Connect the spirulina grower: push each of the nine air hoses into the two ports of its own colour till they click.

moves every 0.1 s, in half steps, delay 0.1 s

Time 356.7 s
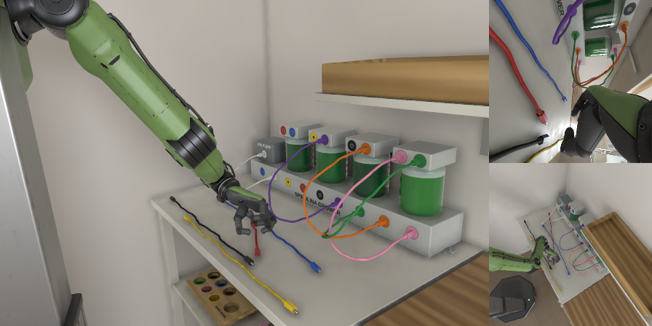C517 R494616461501563422599490493014t517527606i517568608m507544574r490541566e462547437

R500500500
hold
R500502500500500500500
R501514504503500503500
R501530507506500506500
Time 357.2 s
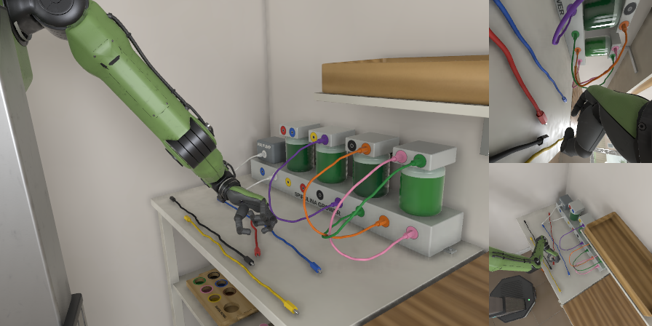C517 R494616461501563422599490493014t517527606i517568608m507544574r490540566e462547437

R501546507507500510500
R501556507509500511500
R501550507509500508500
R500538503507500507500
R499524501
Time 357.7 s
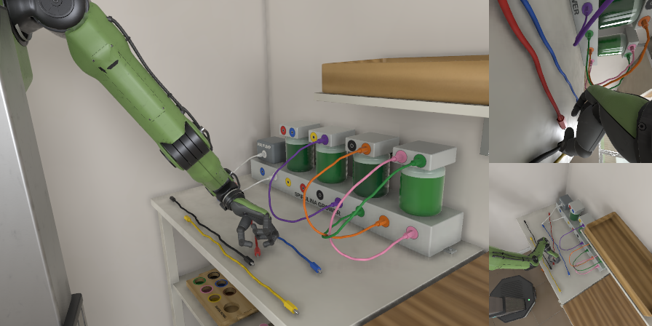C517 R495627463496567426600498493014t517527606i517568608m507544574r490541566e458549442

R500512500t501504500i501495499
R500506500t501505500
R500504500500500500500i501495500
Ri500495500
Ri500495500
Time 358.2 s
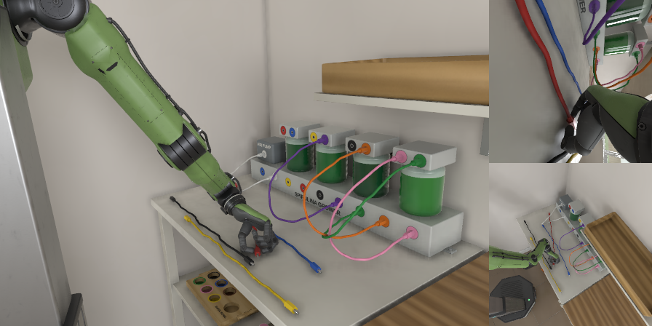C517 R495631463495569427600500493007t517531606i518563608m507544574r490541566e456550444

Rt500502500i500495500
Rt500499500i500499500
Rt501505498i501494497m500500499r500500499
R499502499500500500500t502512494i503488493m500500497r500500497
Rt502517491i503485490
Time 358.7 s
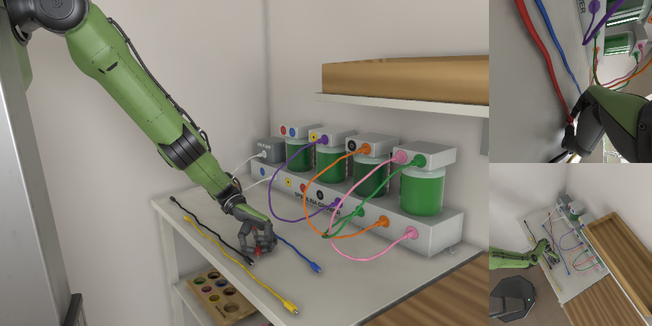C517 R495631463495569428600500493005t517532606i518560608m507544574r490541566e456550444

Rt502515492m500500497r500500497
R499502501t502516492i502484491m500500497r500500497
Ri501484491m500500497
Rt502516491m500500497r500500497
Rt502515492i503485492m500500497
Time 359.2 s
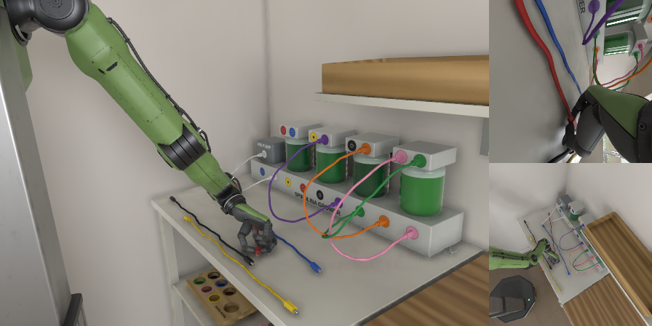C517 R495631463495569428600500493002t517534606i518559608m507544569r490541561e456550444

Rt502516490i503483490m500500497r500501497
R500500500t503519488i504481487m500500497r500501497
R499490499499500499500t503523484i505478483
R499476499497498497500t503524484i505477483m500501498r500501498
R499468493494498494500i505477484
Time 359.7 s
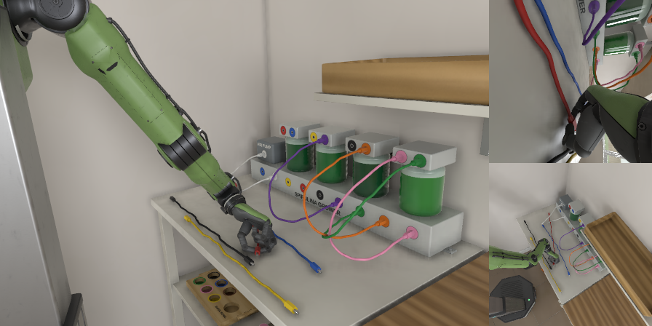C517 R495630463495569427600500493002t518534606i518558608m507544564r490542557e456550444

R496468482491498494500t502520487i504481488m500501498r500501499
R494476460487498496500t501516491i503484491m500501498r500501498
R495486439486498497500t501513493i502488493
R494498421483498497500r500501500
R495504411483498500500m500500501
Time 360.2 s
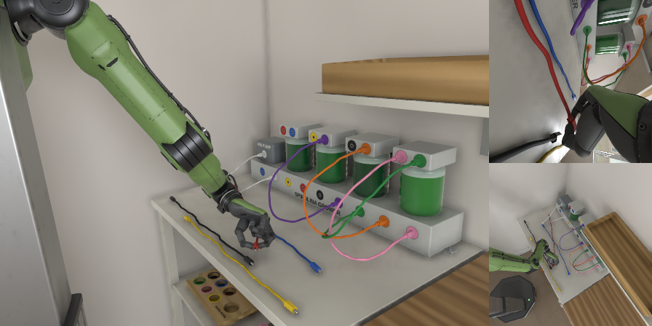C517 R494624455499562422600495495003t518534607i518558608m507545561r490543554e460549435

R504502408483496500500
R514498412486492500500
R525496415492488500500
R532498416496486501500
R541502422500484503500
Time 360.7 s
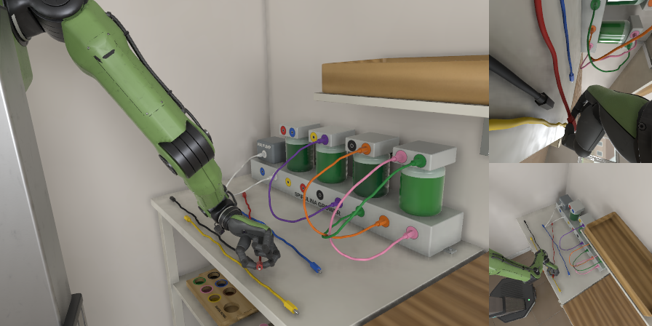C517 R496623431505552415600495502003t518534607i518558608m507545562r490544555e463546420

R549506428504482504500
R559504443508480503500
R563502462511480503500
R561502490516480504500
R552504510517482506500
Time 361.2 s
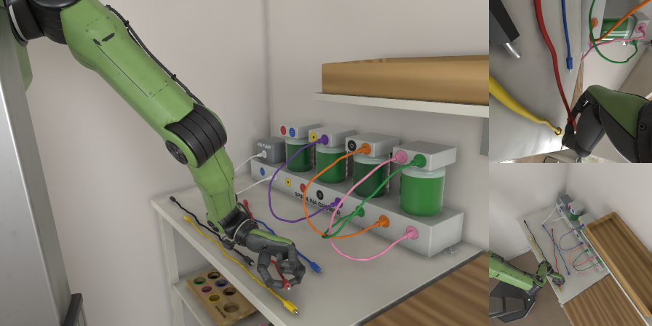C517 R511624415518556419598497519003t518534607i518558608m507545562r490544555e470537406

R538508524516486504500
R528512525513492504500
R516516518507496504500
R507520510503498506500
R501518504501500504500
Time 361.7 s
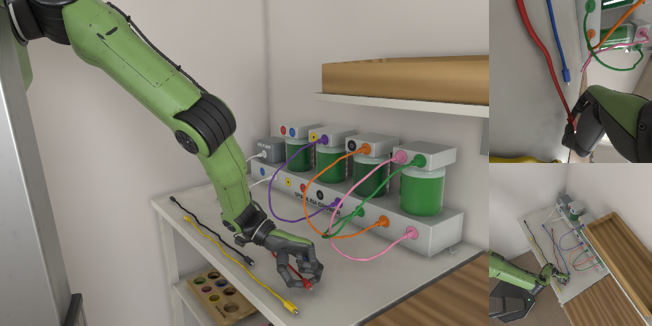C517 R521627419523566428596498529003t518534607i518558608m507545562r490544555e474533407

R500512500501502501500
hold
hold
hold
Rt500507497i501493497
Rt500501500i500499500
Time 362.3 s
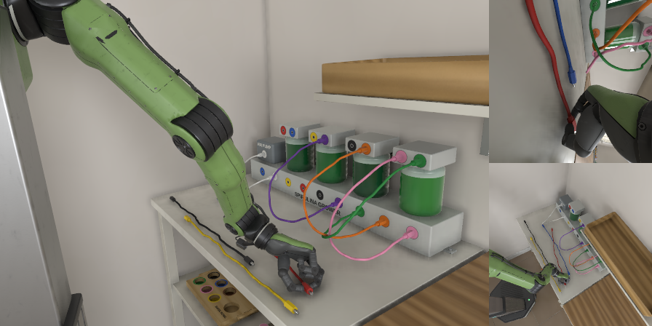C517 R521630420521567429596500528003t518534607i518558608m507545562r490544555e472535408

Rt500498500i500501500
Rt500497500i500503500
Rt500496499i499504499
Rt500493500i499509499m500499503r500499503
Rt499496499m500498507r500497506
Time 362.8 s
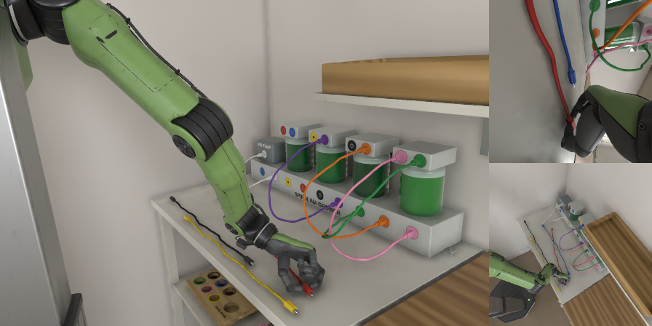C517 R521630420521567429596499528008t518530607i518561608m507545562r490544555e472535408

Ri499504500m500498507r500497506
Ri500501500m500499507r500498506
Rm500500505r500499505
hold
Rr500500502
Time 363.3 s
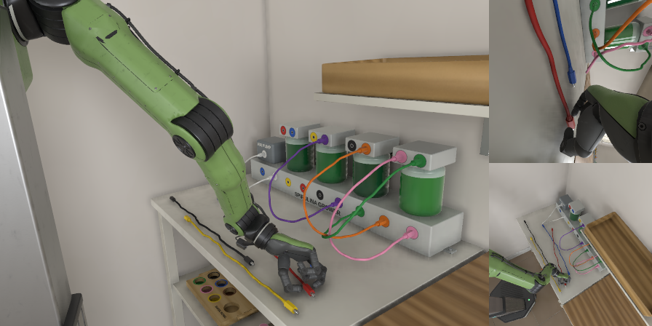C517 R521630420521567429596499528014t517526606i517568608m507543572r490540564e472535408

Rm500500501
hold
R500496500
R501488499500498497500
R503470494500496494500
R503448492500492492500
R500438492500492489500
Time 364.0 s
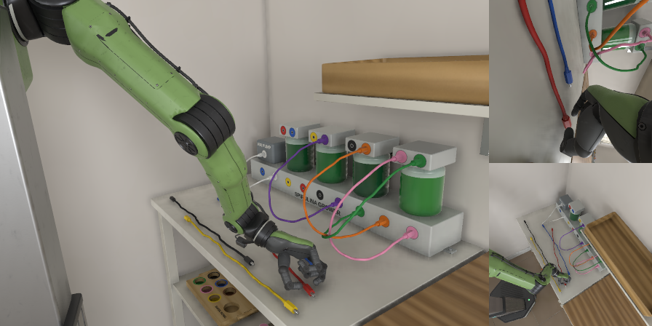C517 R522627419524566429595498530014t517526606i517568608m507543574r490540566e474533407

R496442493499492490500
R494458494499494493500
hold
R499496499
hold
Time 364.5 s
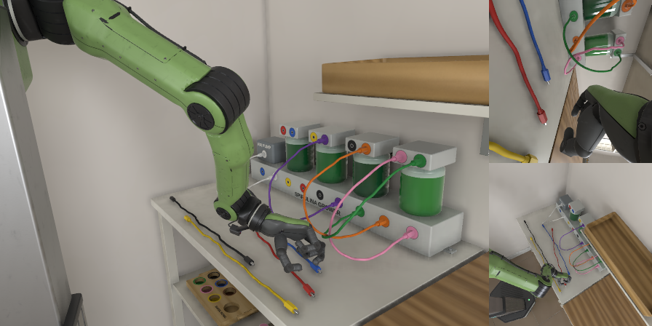C517 R521615418532564431593491535014t517526606i517568608m507543574r490540566e481522403

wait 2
R500500500
hold
R500502500
hold
R500500500
hold
R497498500
R486488509500498500500
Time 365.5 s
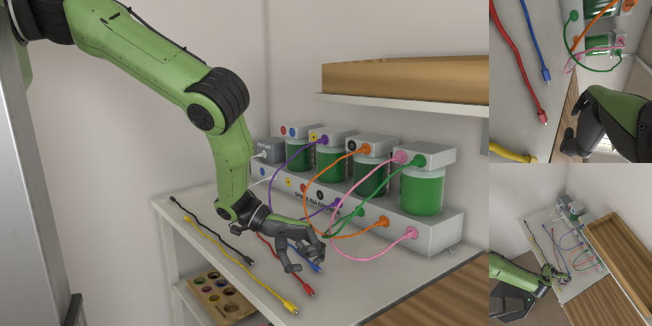C517 R522615418532564430593491535014t517526606i517568608m507543574r490540566e480522403

R472478520500496500500
R456464538501492499500
R445454553503490500500
R442448564503488500500
R444446565506486500500
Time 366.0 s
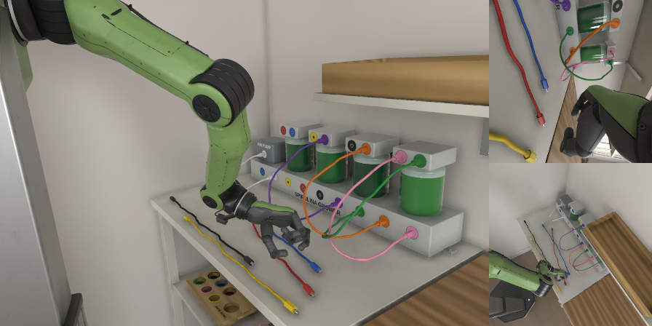C517 R513608425536565433591491540014t517526606i517568608m507543574r490540566e483519404

R449446562506486500500
R454450555506488500500
R459458544504490501500
R469468531504492501500
R485482516
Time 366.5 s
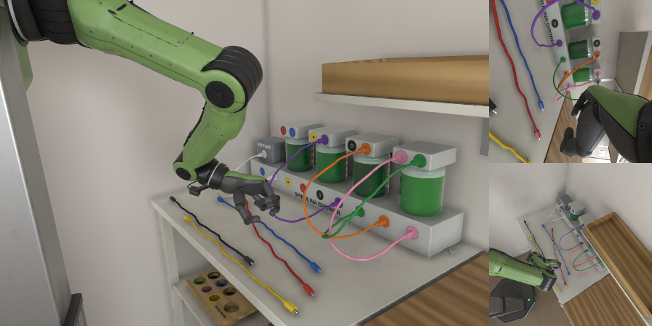C517 R500595441543568441586489550014t517526606i517568608m507543574r490540566e487514410

R496494504500498500500
hold
R500500500
hold
R499508499e500508500
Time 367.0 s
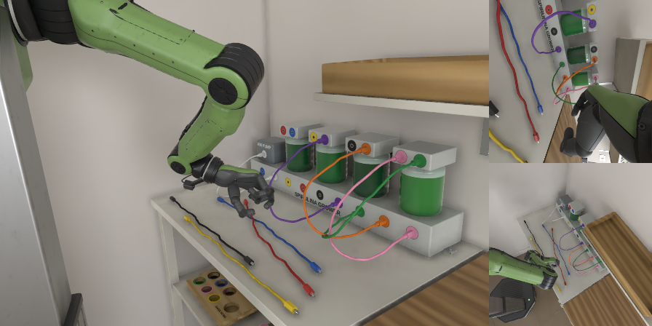C517 R498592443544569443585489552014t517526606i517568608m507543574r490540566e488513411

R499522499e500522500
R500536500e500538500
R500548500e497548497
R500558500e496554496
R497556500e496552496
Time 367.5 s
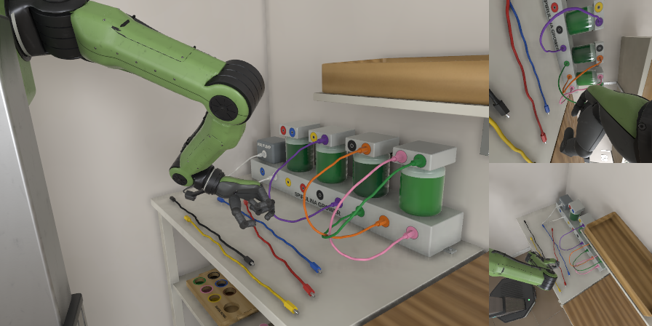C517 R498601443544569442585489552014t517526606i517568608m507543574r490540566e488520411

R497550500e499548499
R497546500e500546500
R497546500e500546500
R497546500e500546500
R499544499e500544500
